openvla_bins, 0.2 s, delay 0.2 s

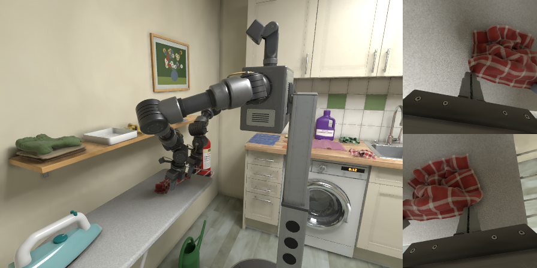R -70 235 1237, -31 91 29, 42 -14 90, 2. L -148 273 1082, -24 88 42, 46 -27 84, 2. Base. Camera 1451, -1 -97 -23

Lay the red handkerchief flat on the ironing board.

141 138 124 124 130 121 0 141 138 124 125 130 121 0 128 128 128
